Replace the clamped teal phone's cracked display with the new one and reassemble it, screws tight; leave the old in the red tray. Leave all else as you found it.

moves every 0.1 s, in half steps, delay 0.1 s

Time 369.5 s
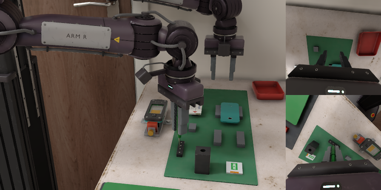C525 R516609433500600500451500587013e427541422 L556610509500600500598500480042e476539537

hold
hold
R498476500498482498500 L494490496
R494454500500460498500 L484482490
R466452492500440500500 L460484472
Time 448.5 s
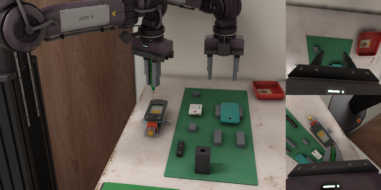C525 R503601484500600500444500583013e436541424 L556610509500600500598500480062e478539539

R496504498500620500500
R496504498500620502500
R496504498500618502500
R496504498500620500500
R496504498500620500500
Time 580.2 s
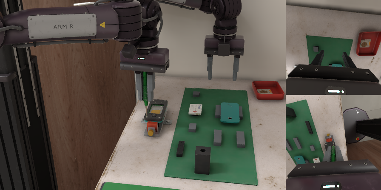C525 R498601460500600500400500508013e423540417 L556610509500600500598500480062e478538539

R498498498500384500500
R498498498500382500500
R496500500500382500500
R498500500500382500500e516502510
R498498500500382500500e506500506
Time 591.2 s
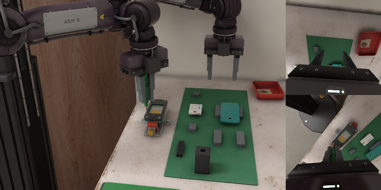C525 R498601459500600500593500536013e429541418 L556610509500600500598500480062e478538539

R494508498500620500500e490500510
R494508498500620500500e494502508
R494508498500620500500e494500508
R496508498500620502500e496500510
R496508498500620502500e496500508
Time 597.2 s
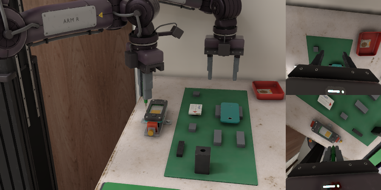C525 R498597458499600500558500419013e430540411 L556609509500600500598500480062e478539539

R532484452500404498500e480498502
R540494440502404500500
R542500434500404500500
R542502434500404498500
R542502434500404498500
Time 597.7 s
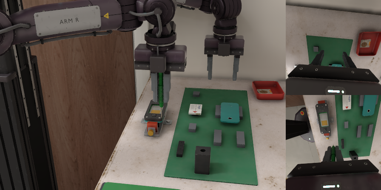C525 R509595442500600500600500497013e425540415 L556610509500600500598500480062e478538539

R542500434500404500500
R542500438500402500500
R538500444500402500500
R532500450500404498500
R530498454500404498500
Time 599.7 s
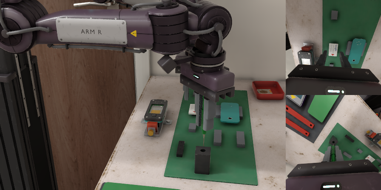C525 R527596415500600500450500586013e438541424 L532612481500600500598500479042e468541536

hold
hold
hold
R500498502
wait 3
R498516502 L498518500
R498536502 L498536500
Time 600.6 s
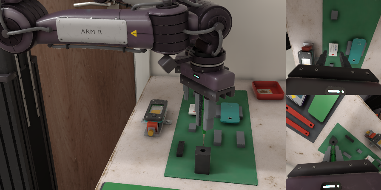C525 R527597415500600500449500586013e439541424 L532614480500600500598500479042e469540537

R498546500 L498536502
R500544500 L498524500
R500536500 L498510500
R498524500 L498502502500500500485
R498514502
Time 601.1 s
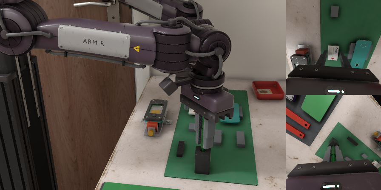C525 R528608415500600500449500586013e439541419 L532620481500600500598500479042e472540538

R498510502
hold
hold
R500498502
hold
L498498500500500500492
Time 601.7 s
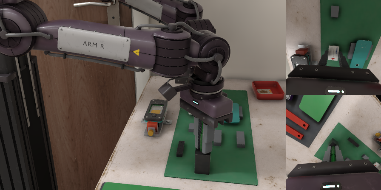C525 R527610415500600500449500586013e439541419 L532619480500600500598500479033e472540538

hold
hold
L498500502
hold
hold
hold
hold
L498500504
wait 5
Re500500508
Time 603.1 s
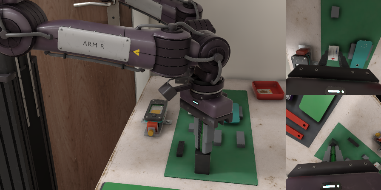C525 R527610415500600500449500586013e439541419 L532620481500600500598500479033e472540538

R500498502500500500517 L500494500
L500484502
L494466498
L480442492
L456436484
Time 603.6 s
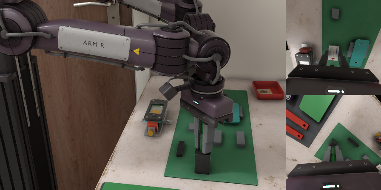C525 R528610415499600500449500586020e439541420 L530612480500600500598500479033e467541537

L426460476
R498488500 L406484468
R498464500 L410496470
R498440502 L426502476
R498424502 L444510482
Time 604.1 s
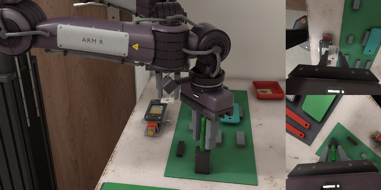C525 R528602415500600500449500586030e438541422 L509607473500600501598500479033e456541540

R498422500 L464514488
R498438500 L484516496
R498458500 L496514498
R498480500 L498506500
R498494500
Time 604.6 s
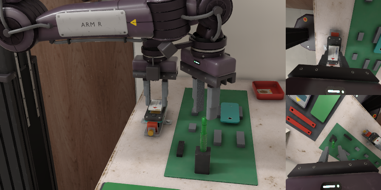C525 R528588415500600500449500586030e439541426 L504611471500600500598500479033e458541543

hold
hold
L498504500
L498510500
L500510500
L500508500
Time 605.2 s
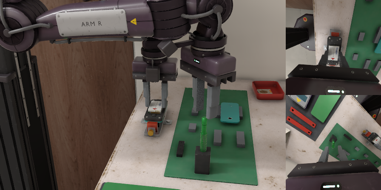C525 R527588415500600500449500586030e439541426 L504612471500600501598500479033e459540543

L498506500
L498504502
L496508504
L494512506
L494512506500500500500
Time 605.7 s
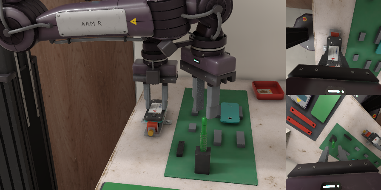C525 R527588415500600500449500586030e439541426 L504613471500600500598500480033e460540544

hold
hold
L496504504500500500510
L498500502500500500509
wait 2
R498498502
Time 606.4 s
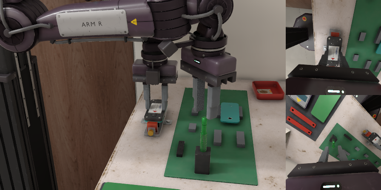C525 R528588415500600500449500586030e439541426 L504613471500600500598500480043e459540544

L498496500
L500486500
L506474502
L538470504
L578472506500500500520
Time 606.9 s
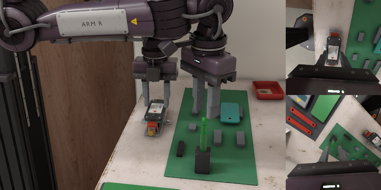C525 R528588415500600500449500586030e439541426 L506610471500600500598500479042e458541541

L608484508
L624496509
L630498511
L626498511
L610504510
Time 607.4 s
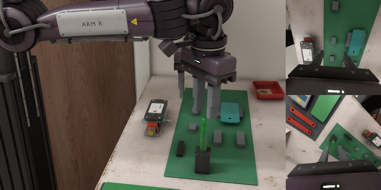C525 R528588415500600500449500586030e439541426 L538607474499600500598501479062e476539528

L590510510
L554522506
L520530504
L502520504
L498506502
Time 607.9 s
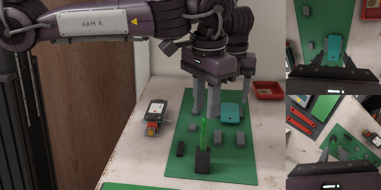C525 R528588415500600500449500586030e439541426 L555613475499600500598500480062e488535527

hold
hold
L498518500
L498534500
L500534500
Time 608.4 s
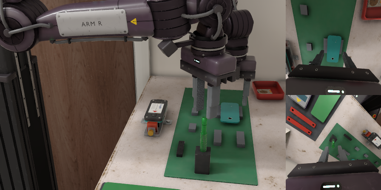C525 R528588415500600500449500586030e439541426 L555616475500600500598500480062e490534527

L500522500500500500479
L498510502
L498502500
hold
hold
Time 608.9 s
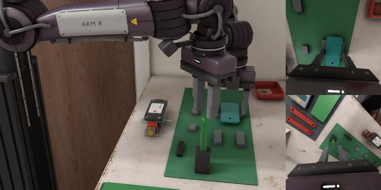C525 R528588415500600500449500586030e439541426 L555620475500600500598500480049e491533526

hold
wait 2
L498484502500500498490
L494466500
L476442498500500500500
L450430496
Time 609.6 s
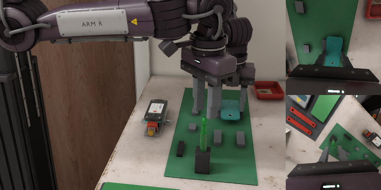C525 R528588415500600500449500586030e439541426 L554615475500600500598499480049e487535528

L412450496
L378480493
L366496491
L368498491
L384500490
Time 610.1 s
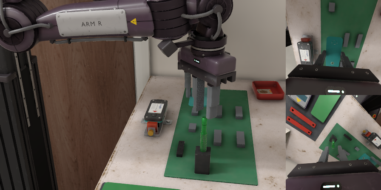C525 R527588415500600500449500586030e439541426 L526607473501600500598499480048e463541535

L400504492
L424508494
L444514496
L470516498
L490516500
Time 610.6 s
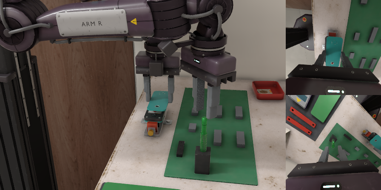C525 R528588415500600500449500586030e439541426 L505609471500600500598500479048e457540543

hold
hold
L498500500
hold
L498500502
L498504502
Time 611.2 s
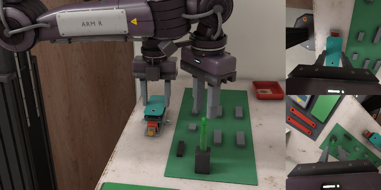C525 R528588415500600500449500586030e439541426 L504611471500600500598500479048e458540543

L498508500
L498510500
L498508500
L500504500
L498504502
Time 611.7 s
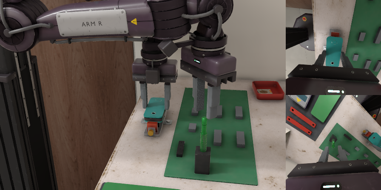C525 R528588415500600500449500586030e439541426 L504613471500600500598500479048e460540544

L496510504
L494514506
L494516506
hold
hold
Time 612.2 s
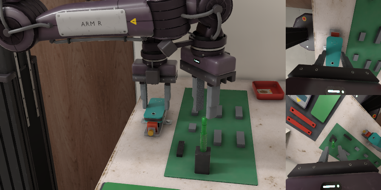C525 R527588415500600500449500586030e439541426 L504613471500600500598500479048e460540544

L494520508
L492522510
L492522510
hold
hold
L494510506502500502514
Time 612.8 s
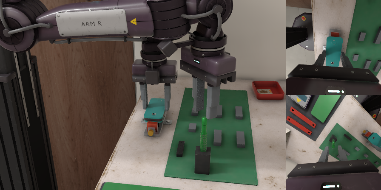C525 R527588415500600500449500586030e439541426 L504613471501600499598499480048e460540545

L496502502
L496500502
hold
L498498500
L498494500
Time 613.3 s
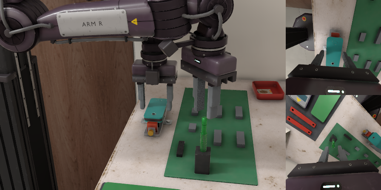C525 R528588415500600500449500586030e439541426 L504613471500600500598500480062e460540544

L498478500
L500456504
L502428528
L504412558
L506424586
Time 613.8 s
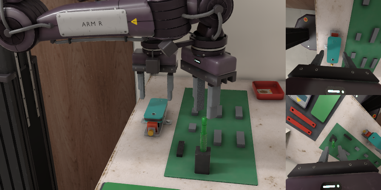C525 R528588415500600500449500586030e439541426 L505601475500600499598500480062e446540540

L508442600
L508458586
L506472560
L502486532
hold
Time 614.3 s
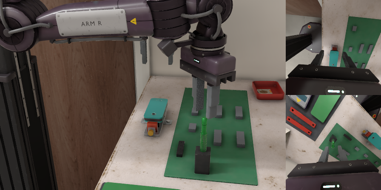C525 R528588415500600500449500586030e439541426 L507588496500600499598500480062e430536532

hold
hold
hold
hold
L500498498
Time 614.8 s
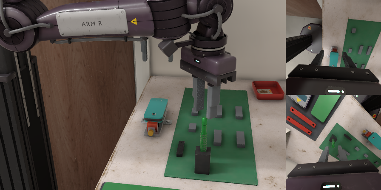C525 R528588415500600500449500586030e439541426 L507588496500600500598500480062e431536533

hold
hold
hold
hold
hold
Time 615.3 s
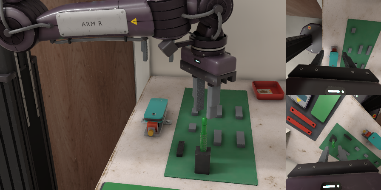C525 R528588415500600500449500586030e439541426 L507588496500600500598500480062e431536532

L498500500
hold
hold
hold
hold
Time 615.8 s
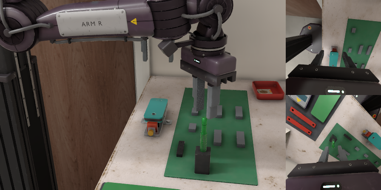C525 R528588415500600500449500586030e439541426 L507588496500600500598500480062e431536532

done
